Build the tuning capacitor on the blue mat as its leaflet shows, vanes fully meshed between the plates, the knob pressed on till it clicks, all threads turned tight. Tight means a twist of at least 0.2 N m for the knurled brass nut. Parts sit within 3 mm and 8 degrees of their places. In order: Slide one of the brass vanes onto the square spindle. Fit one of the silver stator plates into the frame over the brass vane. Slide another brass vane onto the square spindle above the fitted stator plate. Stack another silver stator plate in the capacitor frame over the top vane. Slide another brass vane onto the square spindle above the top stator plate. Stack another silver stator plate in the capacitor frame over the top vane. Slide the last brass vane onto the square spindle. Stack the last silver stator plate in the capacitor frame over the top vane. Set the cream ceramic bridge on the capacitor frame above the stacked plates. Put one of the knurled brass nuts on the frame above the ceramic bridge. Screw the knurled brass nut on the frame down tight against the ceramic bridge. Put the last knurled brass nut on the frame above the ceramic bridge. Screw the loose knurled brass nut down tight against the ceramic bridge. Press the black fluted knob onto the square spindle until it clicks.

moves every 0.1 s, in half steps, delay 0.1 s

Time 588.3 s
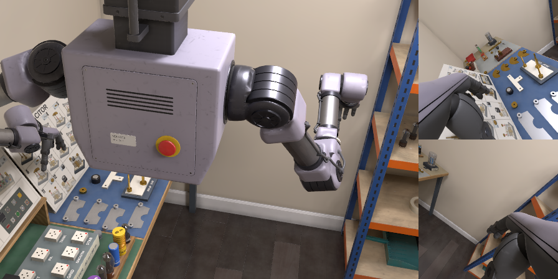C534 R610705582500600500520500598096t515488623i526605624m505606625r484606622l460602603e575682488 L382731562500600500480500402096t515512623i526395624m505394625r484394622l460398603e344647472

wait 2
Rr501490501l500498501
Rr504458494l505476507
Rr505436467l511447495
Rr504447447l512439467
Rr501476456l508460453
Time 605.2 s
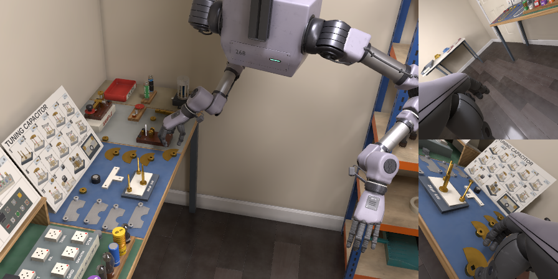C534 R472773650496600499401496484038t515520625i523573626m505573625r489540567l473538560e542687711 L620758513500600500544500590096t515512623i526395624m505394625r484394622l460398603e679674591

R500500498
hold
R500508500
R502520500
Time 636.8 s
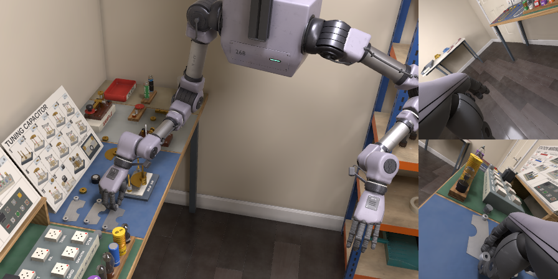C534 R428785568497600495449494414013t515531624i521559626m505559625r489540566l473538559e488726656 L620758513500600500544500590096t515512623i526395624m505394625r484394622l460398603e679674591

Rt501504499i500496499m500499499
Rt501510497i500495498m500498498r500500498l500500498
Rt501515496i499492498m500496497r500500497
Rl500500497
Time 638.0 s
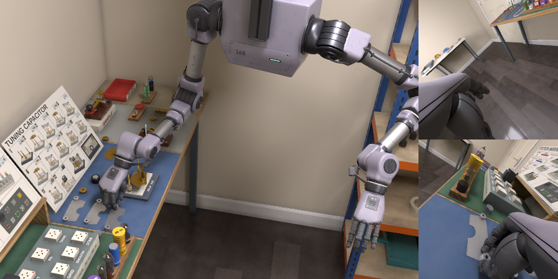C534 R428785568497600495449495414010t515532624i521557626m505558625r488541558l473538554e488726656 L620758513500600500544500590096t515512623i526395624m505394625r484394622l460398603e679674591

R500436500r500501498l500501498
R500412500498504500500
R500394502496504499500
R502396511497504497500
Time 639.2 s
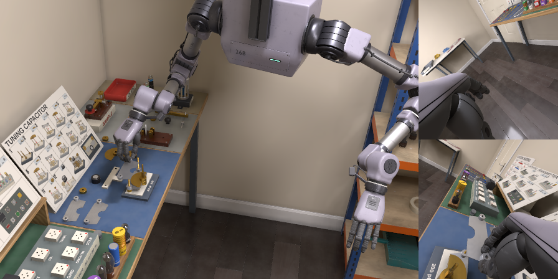C534 R440755603499599489442490419010t515532624i521557626m505558625r488542556l472539551e481705705 L620758513500600500544500590096t515512623i526395624m505394625r484394622l460398603e679674591

R522514564498504498500
R513522534
R506516512
hold
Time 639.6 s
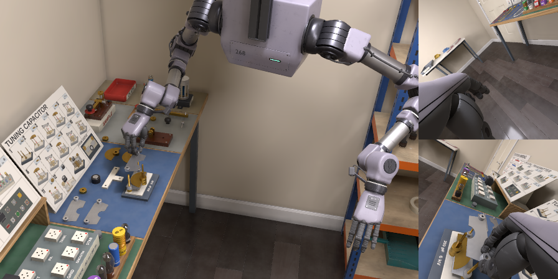C534 R443758612500599488440490420010t515532624i521557626m505558625r488542556l472539551e481697714 L620758513500600500544500590096t515512623i526395624m505394625r484394622l460398603e679674591

R500500502
hold
R500502498
R500504498
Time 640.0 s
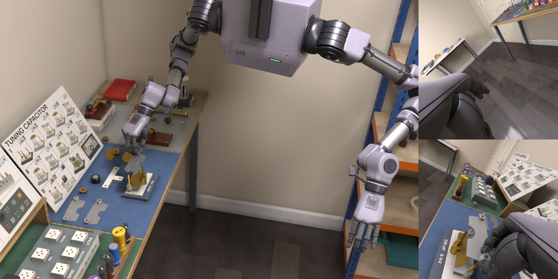C534 R443759612500599488440490420010t515532624i521557626m505558625r488542556l472539551e481697714 L620758513500600500544500590096t515512623i526395624m505394625r484394622l460398603e679674591

R500508498502500500500
R501512496
R501512496502500500500
R502512498
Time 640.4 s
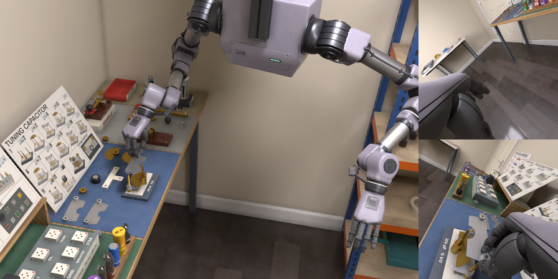C534 R443760612500599489440491420010t515532624i521557626m505558625r488542556l472539551e484699713 L620758513500600500544500590096t515512623i526395624m505394625r484394622l460398603e679674591

R502512500502500500500
R500512498
R500512498
R500508500
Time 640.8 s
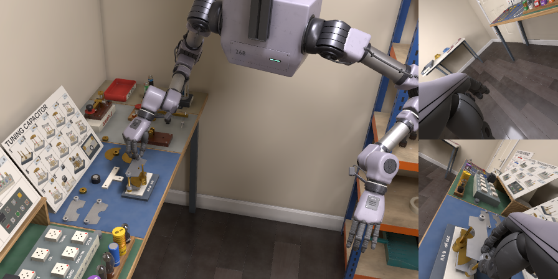C534 R443763612499600490440492420010t515532624i521557625m505558625r488542556l472539551e487701711 L620758513500600500544500590096t515512623i526395624m505394625r484394622l460398603e679674591

hold
hold
hold
R500504500
R500508500502500498500
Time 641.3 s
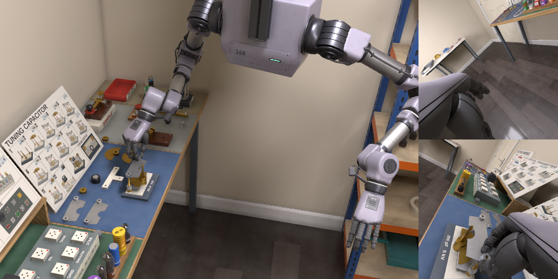C534 R443764612499600490440492420010t515532624i521557625m505558625r488542556l472539551e487702710 L620758513500600500544500590096t515512623i526395624m505394625r484394622l460398603e679674591

R498512500
R498512500502500498500
R500512500
R500512498
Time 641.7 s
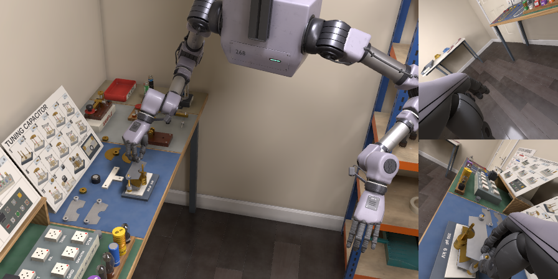C534 R443766612500600492440493420010t515532624i521557625m505558625r488542556l472539551e488703709 L620758513500600500544500590096t515512623i526395624m505394625r484394622l460398603e679674591

R500512498
R500510500
R500510500
R500512500
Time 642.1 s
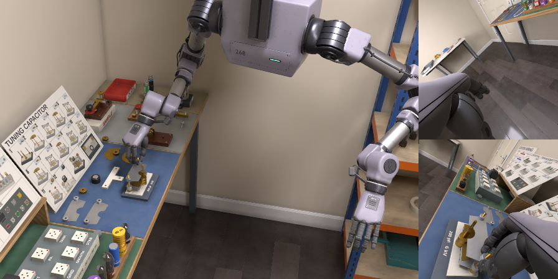C534 R443768612500600492440494420010t515532624i521557625m505558625r488542556l472539551e490705708 L620758513500600500544500590096t515512623i526395624m505394625r484394622l460398603e679674591

R500512500
R500512500
R500512500t501514496i500493498m500495498r500501500l500501499
R500512500
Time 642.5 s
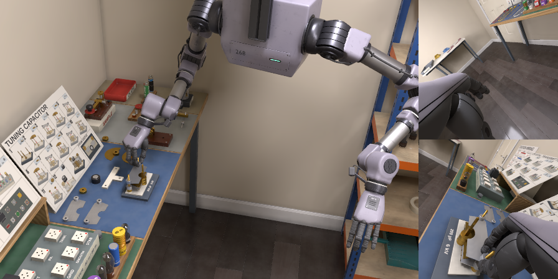C534 R443771612500600492440494420010t515532624i521557625m505558625r488542556l472539551e491706707 L620758513500600500544500590096t515512623i526395624m505394625r484394622l460398603e679674591

R500512500
R500512500
R500510500t500509498i500495499m500496499
R500506500t500502500i500499500m500499500
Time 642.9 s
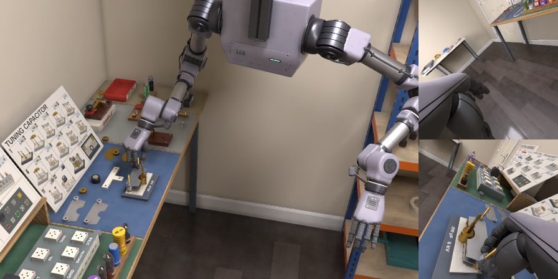C534 R443773612500600492441494420010t515533624i521557626m505558625r488543556l472540550e492707706 L620758513500600500544500590096t515512623i526395624m505394625r484394622l460398603e679674591

Rt500499500i500501500m500501500
hold
Rt500500499i500501499m500501499
Rt500499500i500501500m500501500
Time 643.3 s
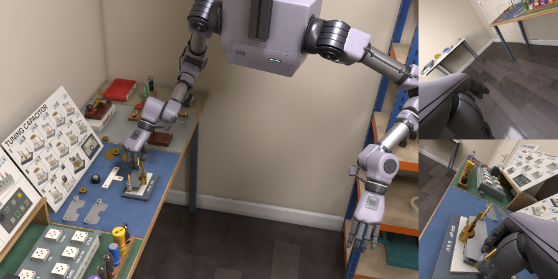C534 R443774612500600492440494420013t514531625i521558626m505559625r488543556l472540550e493707706 L620758513500600500544500590096t515512623i526395624m505394625r484394622l460398603e679674591

Rt500497500i500504500m500504500
Rt500493500i501508500m500506500r500498504l500499503
Rt500495500r500498506l501498505
Rt501498500r500497507l501498507
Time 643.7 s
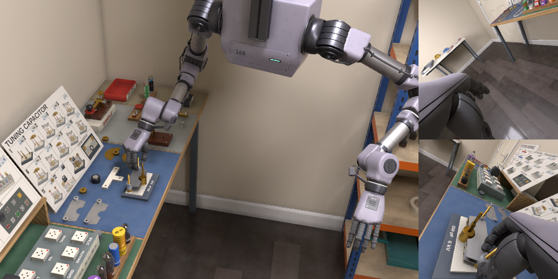C534 R443774612500600492440494420022t514527624i522564626m505564625r488542558l472540552e493707706 L620758513500600500544500590096t515512623i526395624m505394625r484394622l460398603e679674591

Rt501502500r500499506
Rm500501500l500499504
hold
Rr500500501
Rr500500501l500500501
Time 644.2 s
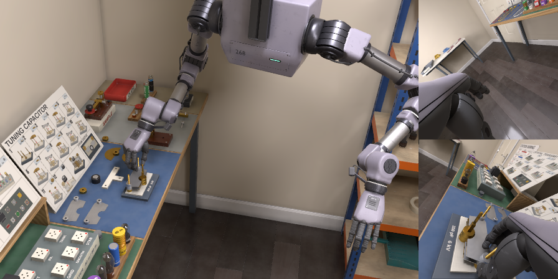C534 R443774612500600492440494420024t515527624i522567626m505567625r489540566l473537559e493707706 L620758513500600500544500590096t515512623i526395624m505394625r484394622l460398603e679674591

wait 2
R500484500500502500500
R500464500500504500500
R499434504502508500500
R495418513502512500500t500498500i500501499m500501500
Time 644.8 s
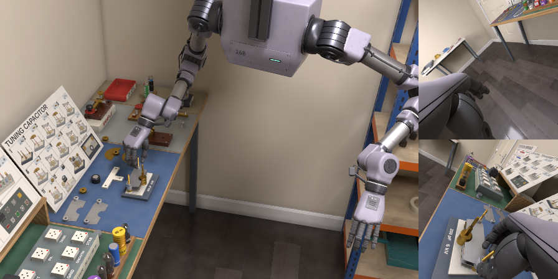C534 R443769612500600492439494421024t515527624i522567626m505567625r489540566l473537560e491706707 L620758513500600500544500590096t515512623i526395624m505394625r484394622l460398603e679674591

R488450543502522500500t500495500i500505500m500505500
R480500571504530501500t500493500i501507500m500507500
R478536591504536501500
R474548597503536503500
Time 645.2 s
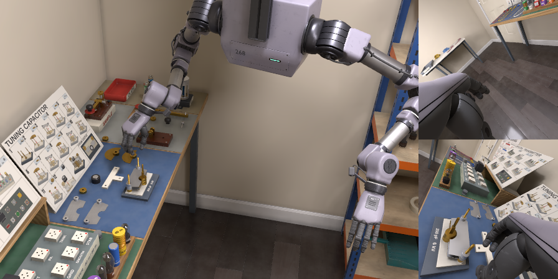C534 R440762622499600494426495433035t515522624i523572626m505572625r489540566l473537560e483696716 L620758513500600500544500590096t515512623i526395624m505394625r484394622l460398603e679674591

R475552595503536503500
R476552587504534501500
R483542566502526500500
R488528544502518500500
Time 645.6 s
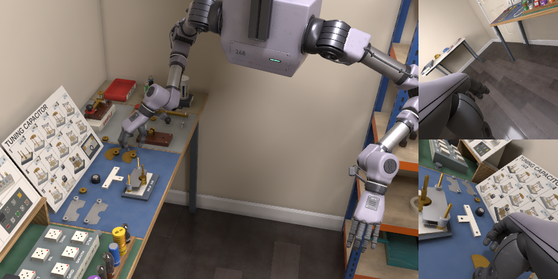C534 R435772641496600497412496452038t515520624i523574626m505574625r489540566l473537560e481687722 L620758513500600500544500590096t515512623i526395624m505394625r484394622l460398603e679674591

R493514523
hold
hold
hold
R500510498
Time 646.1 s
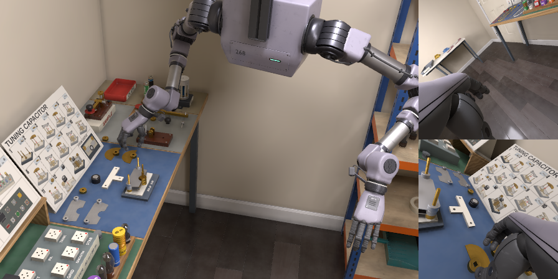C534 R433775645496600498410496457038t515520624i523574626m505574625r489540566l473537560e481686722 L620758513500600500544500590096t515512623i526395624m505394625r484394622l460398603e679674591

R500522500
R500534498
R500542500
R500538498
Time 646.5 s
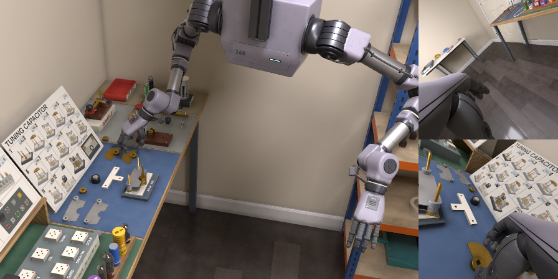C534 R433780645496600498410496457038t515520624i523574626m505574625r489540566l473537560e486691720 L620758513500600500544500590096t515512623i526395624m505394625r484394622l460398603e679674591

R502530500
R502514500
R500504500
hold
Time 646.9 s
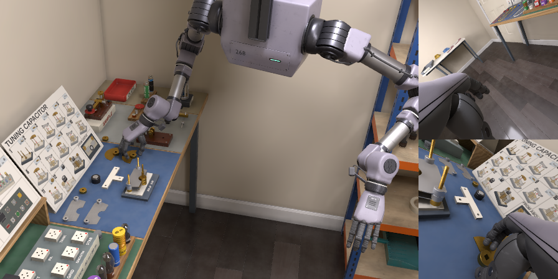C534 R434785645496600498410496457038t515520624i523574626m505574625r489540566l473537560e489694718 L620758513500600500544500590096t515512623i526395624m505394625r484394622l460398603e679674591

Rt500504500i500496500m500497500
Rt500508500i499492500m500493500
Rt500511500i499490500m500490500
Rt500510500i499494500m500489500
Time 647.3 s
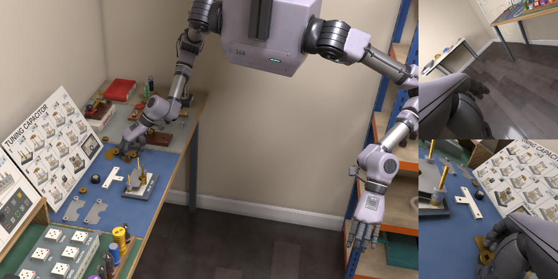C534 R434785645496600498410496457029t515525624i522569626m505569625r489540566l473537560e489695718 L620758513500600500544500590096t515512623i526395624m505394625r484394622l460398603e679674591

Rt500504500i499494500m500495500
Rt500501499i500498499m500499499
Rt500507497i500496498m500498498r500500498l500500499
Rt501513496i500495498m500495498r500500497l500500497
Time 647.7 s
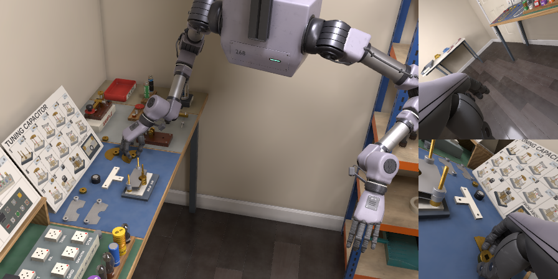C534 R434785645496600498410496457021t515528625i522564626m505565625r489540566l473537560e488694718 L620758513500600500544500590096t515512623i526395624m505394625r484394622l460398603e679674591

Rm500495498
Rt501509498i500496499m500496498r500500497
Rt501508498i500495499r500500497l500500498
Rl500500498
